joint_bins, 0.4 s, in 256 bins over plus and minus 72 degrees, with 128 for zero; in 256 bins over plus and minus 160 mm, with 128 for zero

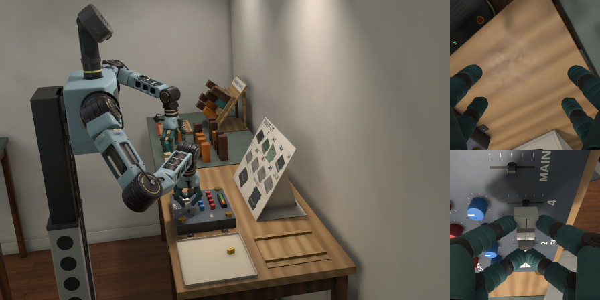R joints 24 42 -56 121 -126 80 61, 334 -71 83, -2 33 -94, -100 -1 2, 17, tips 19 -15 131, 19 18 131, -19 7 127, -19 -6 127. L joints 86 91 -106 132 77 -75 -84, 329 333 156, 0 0 -100, 60 80 0, 80, tips 19 48 131, 19 -48 131, -19 -47 131, -19 47 131. Torso joints 832. Base. Camera 181 -1826 902, 16 93 -34, 98 -18 -4

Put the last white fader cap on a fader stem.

127 127 127 126 127 126 127 5 128 128 128 128 128 128 128 128 128 128 128 128 128 128 128 128 128 128 128 183 128 128 128 128 128 128 128 128 128 128 128 128 128 128 128 128
